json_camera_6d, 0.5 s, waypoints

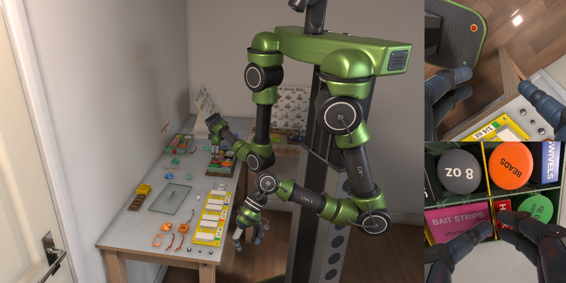R 23 88 1785, -2 94 33, -23 32 -92, 6, tips 0 -12 145, 12 11 146, -12 11 146. L 123 355 1118, 1 91 42, -83 24 -50, 52, tips 0 35 145, 12 -34 147, -12 -34 147. Base. Camera 893, -1 -91 -42
{"right": {"position": [0.023, 0.088, 1.785], "rotation": [0.974, 0.090, -0.209, -0.227, 0.316, -0.921], "gripper": 0.006, "thumb": [0.000, -0.012, 0.145], "index": [0.012, 0.011, 0.146], "middle": [-0.012, 0.011, 0.146]}, "left": {"position": [0.123, 0.355, 1.118], "rotation": [0.560, 0.347, -0.752, -0.828, 0.242, -0.505], "gripper": 0.052, "thumb": [0.000, 0.035, 0.145], "index": [0.012, -0.034, 0.147], "middle": [-0.012, -0.034, 0.147]}, "base": [0.000, 0.000, 0.000]}

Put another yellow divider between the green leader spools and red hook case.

{"right": {"position": [-0.114, 0.113, 1.674], "rotation": [0.978, 0.079, -0.195, -0.210, 0.353, -0.912], "gripper": 0.007, "thumb": [0.000, -0.013, 0.145], "index": [0.012, 0.012, 0.146], "middle": [-0.012, 0.012, 0.146]}, "left": {"position": [0.122, 0.355, 1.118], "rotation": [0.560, 0.348, -0.752, -0.828, 0.243, -0.505], "gripper": 0.053, "thumb": [0.000, 0.036, 0.145], "index": [0.012, -0.034, 0.147], "middle": [-0.012, -0.034, 0.147]}, "base": [0.000, 0.000, 0.000]}
